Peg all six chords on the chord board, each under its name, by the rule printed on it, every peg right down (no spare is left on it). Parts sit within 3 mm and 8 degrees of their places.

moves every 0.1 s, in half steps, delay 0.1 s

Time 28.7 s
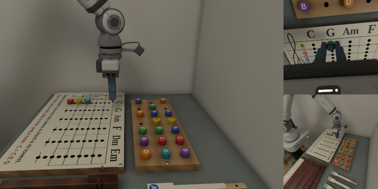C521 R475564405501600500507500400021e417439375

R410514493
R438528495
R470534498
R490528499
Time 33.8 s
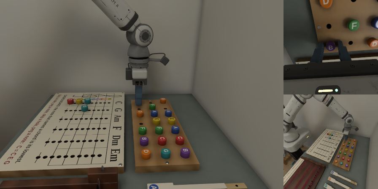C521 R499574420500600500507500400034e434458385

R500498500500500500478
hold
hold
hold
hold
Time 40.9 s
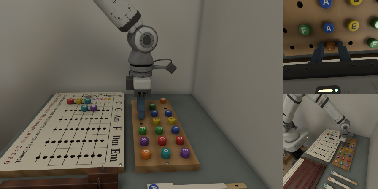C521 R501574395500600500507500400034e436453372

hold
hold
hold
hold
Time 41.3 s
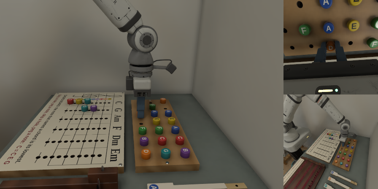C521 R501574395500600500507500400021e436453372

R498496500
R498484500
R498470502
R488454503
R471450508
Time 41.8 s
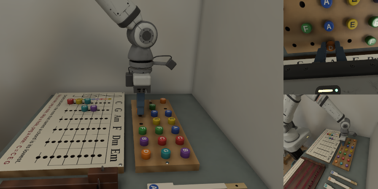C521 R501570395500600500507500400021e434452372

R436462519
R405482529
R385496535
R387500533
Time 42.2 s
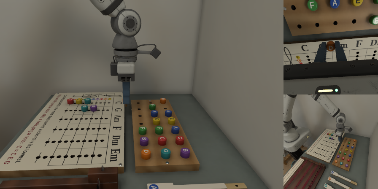C521 R487564400501600500507500400021e425444372

R410514525
R440526517
R471532508
R490526503
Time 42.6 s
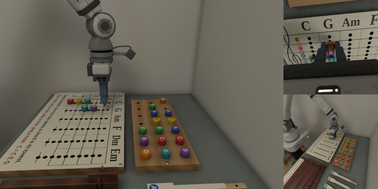C521 R471567404500600500507500400021e417439375

R498516500
hold
hold
hold
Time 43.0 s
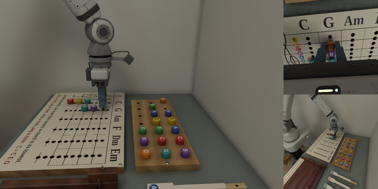C521 R470570405500600500507500400021e418440377

R500502500
R500506500
R500510500
R500512500
R500512500
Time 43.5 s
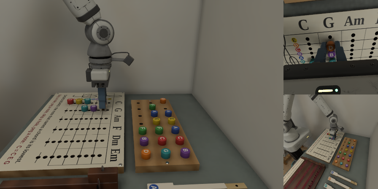C521 R470571405500600500507500400021e419440377

R500512500
R500512500
R500510500
hold
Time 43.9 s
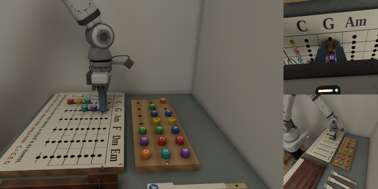C521 R470574405500600500507500400021e420442378

hold
R500500500
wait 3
R500500500500500500513
hold
hold
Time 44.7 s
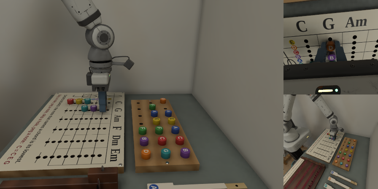C521 R470574405500600500507500400021e420442378

hold
hold
hold
R500494500
R500478500
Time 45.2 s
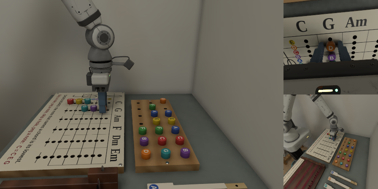C521 R470574405500600500507500400034e420442378

R506466498
R522460496
R547468492
R571482486
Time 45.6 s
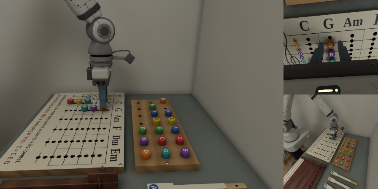C521 R472569404500600500507500400034e418440376

R586496483
R594500481
R594500481
R594500481
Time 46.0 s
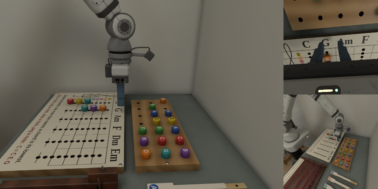C521 R488566401500600500507500400034e425444374

R590502481
R582502484
R565504487
R545514492
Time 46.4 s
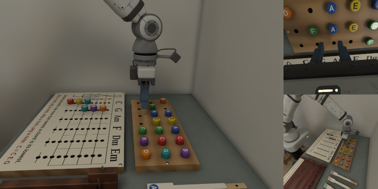C521 R505567397500600500507500400034e435453372

R527520494
hold
R502504500
hold
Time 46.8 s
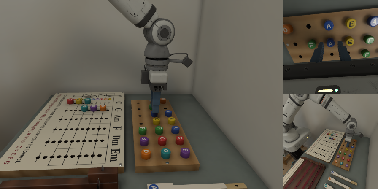C521 R512569396500600500507500400034e440458372

hold
R500514500
R500526500
R500526500
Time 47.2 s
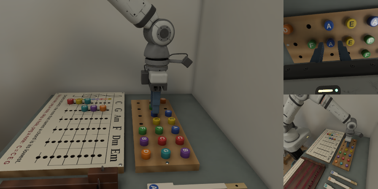C521 R512570396500600500507500400034e440458372

R500516500
hold
hold
hold
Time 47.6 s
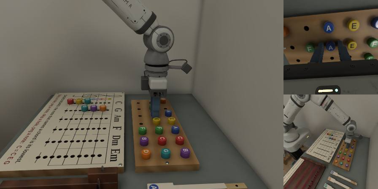C521 R512574396500600500507500400034e441460373

R500498500500500500478
hold
hold
hold
hold
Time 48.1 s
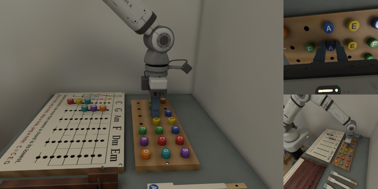C521 R512574396500600500507500400022e441460373

hold
R498492500
R498478500
R494462500
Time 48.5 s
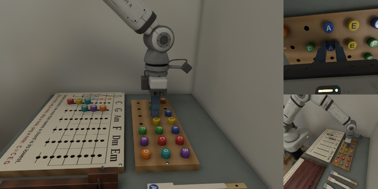C521 R512573396500600500507500400021e441460373

R484450499
R456454494
R423470490
R397488486
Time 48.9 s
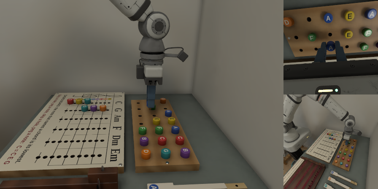C521 R506565395500600500507500400021e436453372

R387496483
R387500483
R387500483
R389500485
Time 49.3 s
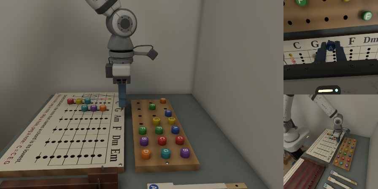C521 R485564392501600500507500400021e424441369

R389498483
R403506484
R427520488
R456530494
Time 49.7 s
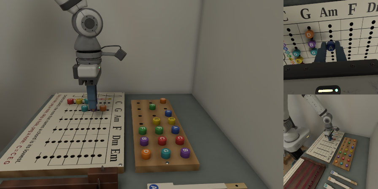C521 R464565389501600500507500400021e412433367

R480530498
R494520500
R500510500
hold
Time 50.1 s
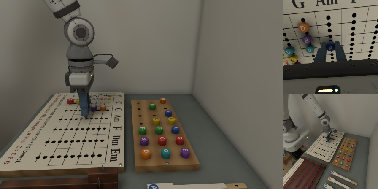C521 R460570389500600500507500400021e412434368

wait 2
R500502500
R500504500
R502506500
R502510500
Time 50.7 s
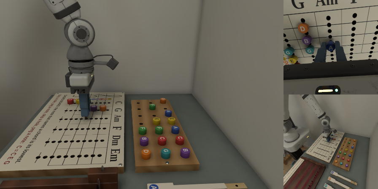C521 R460571389500600500507500400021e413434369

R500512500
R500512500
R500512500
R500512500
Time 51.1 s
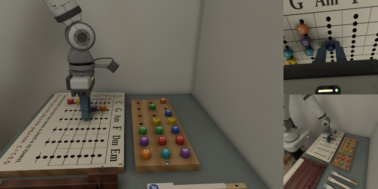C521 R460573389500600500507500400021e415435369

R500510500
hold
hold
R500500500
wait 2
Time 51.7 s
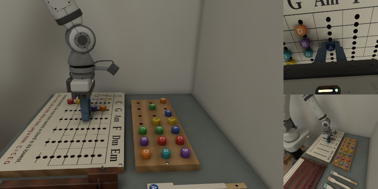C521 R460574389500600500507500400021e416436370

hold
R500500500500500500513
hold
hold
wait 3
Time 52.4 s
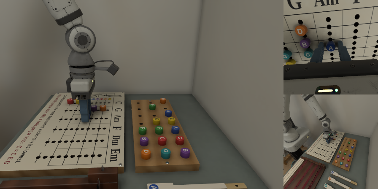C521 R460574389500600500507500400034e416436370

R500494500
R500478500
R506466496
R525462486
R550468472
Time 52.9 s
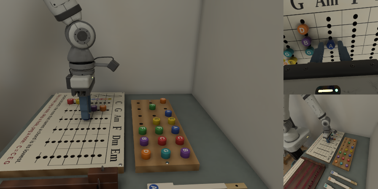C521 R461571389500600500507500400034e413435369

R578482458
R592494449
R601502444
R603500444
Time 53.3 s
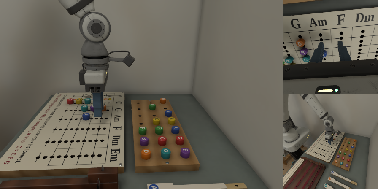C521 R474566382500600500507500400034e418436364

R603500444
R603500444500500498500
R601500444
R597500446
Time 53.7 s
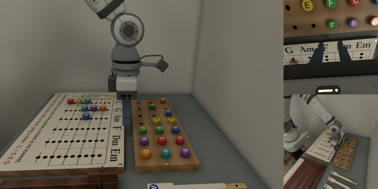C521 R494566370500600500507500400034e429443359

R586500453
R569506463
R544514475
R523520486
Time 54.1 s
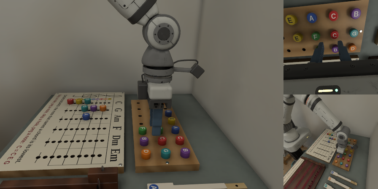C521 R512567360500600501507501400034e438452354

R510514495
hold
hold
hold
